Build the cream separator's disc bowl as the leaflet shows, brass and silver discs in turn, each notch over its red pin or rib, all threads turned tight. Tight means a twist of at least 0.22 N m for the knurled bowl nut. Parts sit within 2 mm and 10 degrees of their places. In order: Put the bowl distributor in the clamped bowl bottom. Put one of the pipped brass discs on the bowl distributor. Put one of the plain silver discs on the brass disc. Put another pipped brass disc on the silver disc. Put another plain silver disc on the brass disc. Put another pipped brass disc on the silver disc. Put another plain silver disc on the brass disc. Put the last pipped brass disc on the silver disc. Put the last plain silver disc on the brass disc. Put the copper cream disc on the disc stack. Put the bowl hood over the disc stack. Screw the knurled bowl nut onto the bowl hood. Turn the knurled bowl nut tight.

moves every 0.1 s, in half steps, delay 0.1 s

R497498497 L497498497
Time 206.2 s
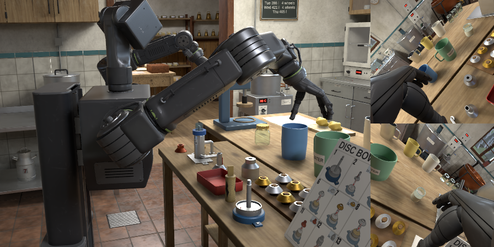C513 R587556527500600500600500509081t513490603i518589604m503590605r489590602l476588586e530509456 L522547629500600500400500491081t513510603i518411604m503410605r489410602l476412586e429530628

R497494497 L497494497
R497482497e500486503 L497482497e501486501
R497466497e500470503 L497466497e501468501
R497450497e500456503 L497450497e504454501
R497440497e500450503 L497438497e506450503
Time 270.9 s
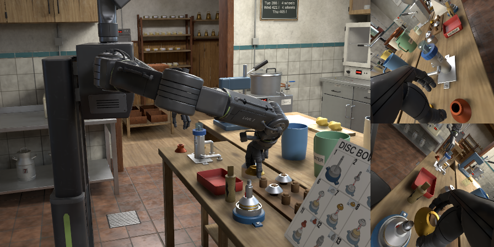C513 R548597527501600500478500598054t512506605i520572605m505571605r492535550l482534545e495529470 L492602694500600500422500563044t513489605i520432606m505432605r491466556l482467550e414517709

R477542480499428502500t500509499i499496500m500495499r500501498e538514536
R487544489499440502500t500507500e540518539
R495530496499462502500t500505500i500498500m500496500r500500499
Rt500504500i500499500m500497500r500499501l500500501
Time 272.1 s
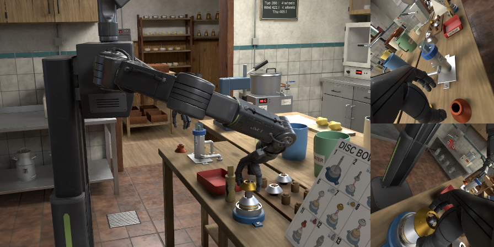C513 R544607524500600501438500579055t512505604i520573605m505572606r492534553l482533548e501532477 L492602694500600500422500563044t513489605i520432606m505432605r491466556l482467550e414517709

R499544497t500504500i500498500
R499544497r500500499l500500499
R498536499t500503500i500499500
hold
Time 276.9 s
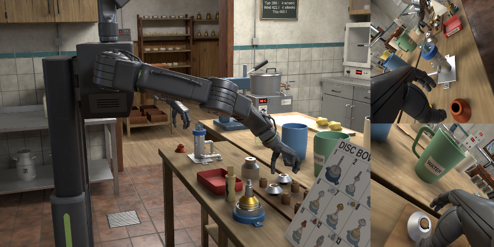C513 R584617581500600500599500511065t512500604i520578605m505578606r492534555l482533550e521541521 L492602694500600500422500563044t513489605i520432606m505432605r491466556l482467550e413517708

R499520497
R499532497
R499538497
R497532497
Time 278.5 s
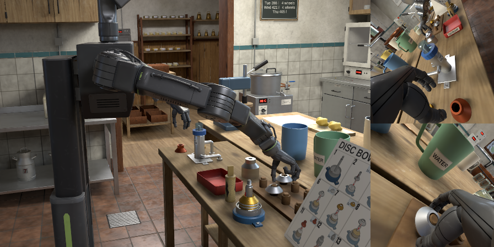C513 R584624581500600500599500511056t513505605i520574605m505574605r492534555l482533550e520545524 L492602694500600500422500563044t513489605i520432606m505432605r491466556l482467550e413517709

R496488499i500495500m500496500l501500498
R497476497500502500500t501509500i499494500m500495500r500500498l501500498
R492460487500512500500r500500498
R481450475500522500500r500500498l500500498
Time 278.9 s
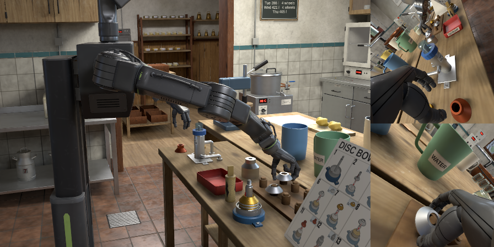C513 R584622581500600500599500510053t512507605i520572605m505573605r492534552l483533547e520545523 L492602694500600500422500563044t513489605i520432606m505432605r491466556l482467550e413517709

R466446451500534500500m500496500r500500498l500500498e501464448
R450450428500542500500e496464431
R439452412500546500500i500495500r500500498l500500498e491464421
R433454404500548500500
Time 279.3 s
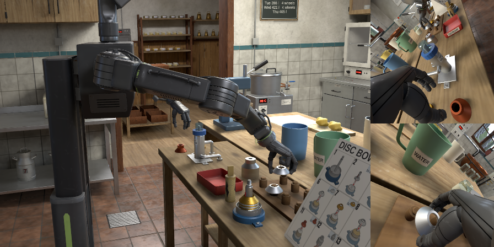C513 R578613572500600500600500491053t513506605i520572605m505572605r492534550l483533545e520539515 L492602694500600500422500563044t513489605i520432606m505432605r491466556l482467550e413517709

R431454403500548500500e483464425
R431456403500548500500r499501499l500501499e484442434
R432456401499548502500e486426442
R432458401499550502500e488414454
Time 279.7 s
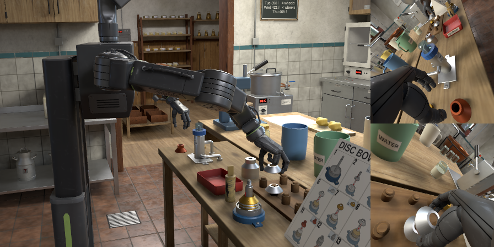C513 R567606557501600500593499464053t513506605i520572605m505572605r492534548l482534543e517533502 L492602694500600500422500563044t513489605i520432606m505432605r491466556l482467550e413517708

R430458401499550502500e482410458
R430458401499550502500r500501499l500501499e480410466
R429464398499550502500e475414466
R431474399499550504500e473432468
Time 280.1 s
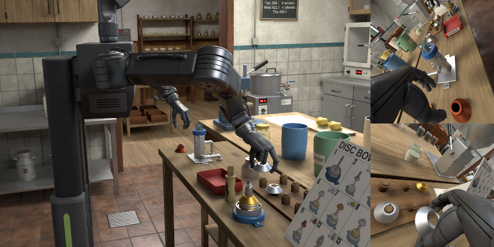C513 R556599541501600501580499440053t513506605i520572605m505572605r491535547l482535543e514519494 L492602694500600500422500563044t513489605i520432606m505432605r491466556l482467550e413517709

R436496407499550504500e477458473
R445520418499548502500e484484478
R460540442497544501500e501508498
R475552466497536501500e513522513
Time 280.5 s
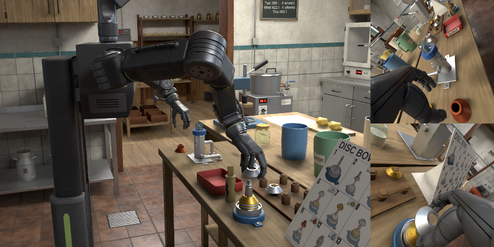C513 R546599526501600501560500420053t513506605i520572605m505572605r491536547l482535542e510510488 L492602694500600500422500563044t513489605i520432606m505432605r491466556l482467550e414517709

R488542485497522501500
R496522494500512500500
R497508497500504500500
hold
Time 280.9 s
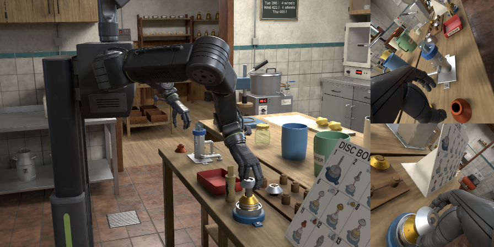C513 R544605524500600500549500413053t513506605i520572605m505572605r491536547l482535542e512513490 L492602694500600500422500563044t513489605i520432606m505432605r491466556l482467550e414517709

hold
hold
hold
R500512500497500503500
R497526501496500507500
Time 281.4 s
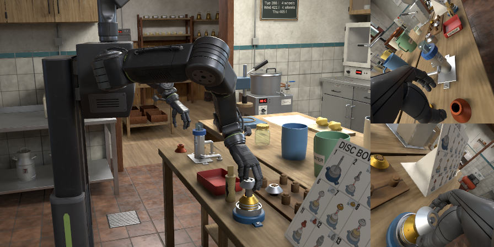C513 R544605524500600500549500413053t513506605i520572605m505572605r491536547l482535542e512514490 L492602694500600500422500563044t513489605i520432606m505432605r491466556l482467550e414517709

R497538501
R498542499
R499542497
R499538497
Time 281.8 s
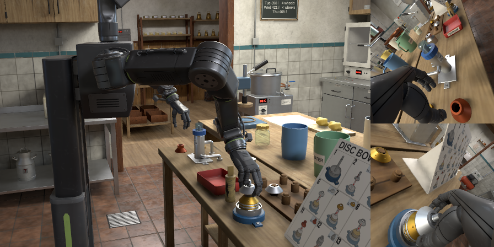C513 R544611524497600498549500413053t513506605i520572605m505572605r491536547l482535542e514517493 L492602694500600500422500563044t513489605i520432606m505432605r491466556l482467550e414517709

R499526497
Re505506510
hold
hold
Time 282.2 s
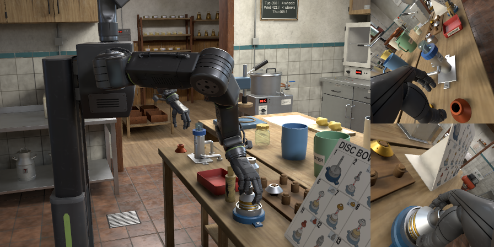C513 R544616524497600498549500413053t513506605i520572605m505572605r491536547l482535542e515520494 L492602694500600500422500563044t513489605i520432606m505432605r491466556l482467550e414517709

hold
hold
hold
hold
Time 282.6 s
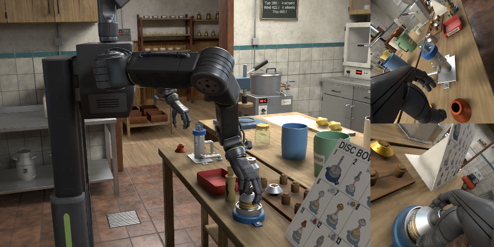C513 R544616524497600498549499413053t513506605i520572605m505572605r491536547l482535542e515520495 L492602694500600500422500563044t513489605i520432606m505432605r491466556l482467550e413517709

R497500497
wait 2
Rt500505500i499497500m500498500
Rt501500500i500499500m500499500
Rt500499500i500501500m500501500
Rt500498500i500502500m500502500
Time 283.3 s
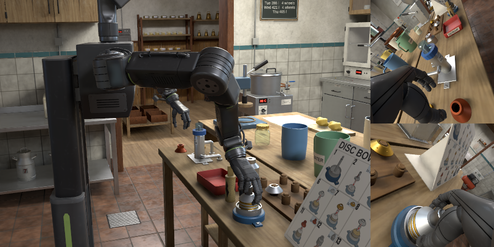C513 R544616524497600498549500413054t513506605i520572605m505573605r491536547l482535542e515520495 L492602694500600500422500563044t513489605i520432606m505432605r491466556l482467550e414517709

Rt500498500i500503500m500503500
Rt500497500i500503500m500503500
Ri500504500m500504500r500500501l500500501
Rr500500503l500499503
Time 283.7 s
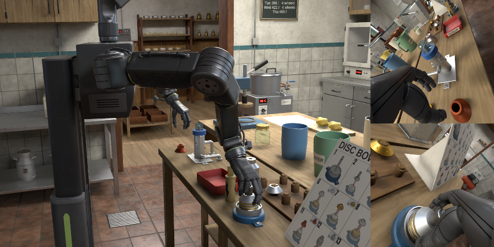C513 R544616524497600498549500413059t513503605i520575605m505575605r491536547l482535542e515520495 L492602694500600500422500563044t513489605i520432606m505432605r491466556l482467550e414517709

Rt500499500r500499503l501498505
R499498497t500499500r500499505l500499503
R499480497500494500500l501498503
R498448499501480498500r500500503l501499502
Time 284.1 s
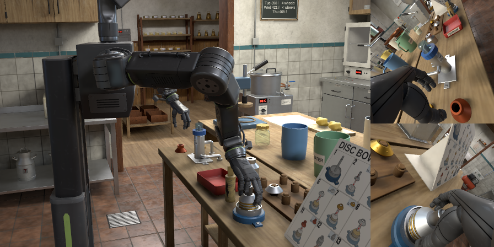C513 R544616524497600498549499413064t513501605i520578605m505578605r492535551l482533546e515520495 L492602694500600500422500563044t513489605i520432606m505432605r491466556l482467550e414517709

R503414499503466497500l501499502e471438461
R513388498506452496500r500500502e455422447
R540388501506446496500l500500501e452424448
R575406504503442497500l500500501e461452459
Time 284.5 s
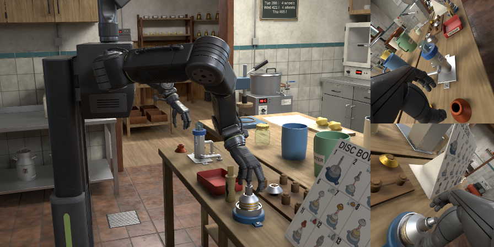C513 R545604524499600499563500422065t513501605i520578605m505578605r492534554l482532549e511511489 L492602694500600500422500563044t513489605i520432606m505432605r491466556l482467550e413517709

R605426508501442498500r500500501e473488468
R624440508500444500500e482520471
R630448508500444500500e494536481
R633454505501444498500e504534495
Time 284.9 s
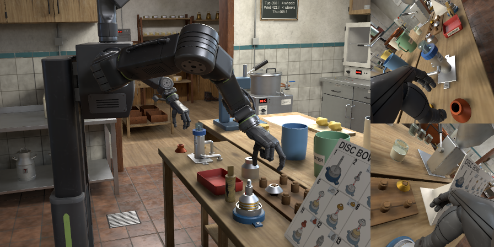C513 R560590525499600500585500447065t513501605i520578605m505578605r492534555l482532550e505507483 L492602694500600500422500563044t513489605i520432606m505432605r491466556l482467550e414517709

R635462505501444498500
R637476506501444498500
R632498509501442498500
R620526509503440497500
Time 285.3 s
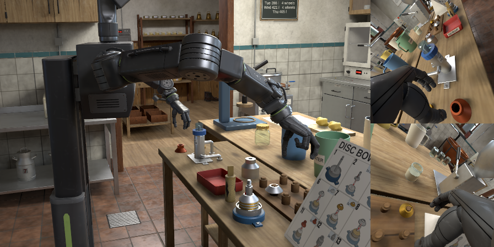C513 R583584526499600499597501477065t513501605i520578605m505578605r492534555l482532550e508511485 L492602694500600500422500563044t513489605i520432606m505432605r491466556l482467550e413517709

R591558505503442497500
R552588501501446496500e528568541
R522608499501450496500
R505618497501454496500
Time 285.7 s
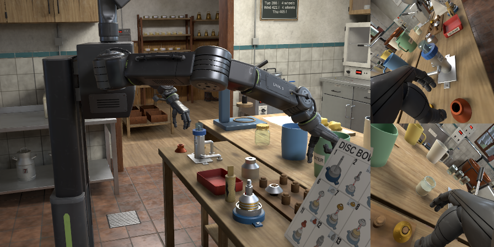C513 R599591528498600499599502511065t513501605i520578605m505578605r492534555l482532550e514520493 L492602694500600500422500563044t513489605i520432606m505432605r491466556l482467550e413517709

R498616499501456496500
R498612499501460498500
R496590499501468498500
R495556496
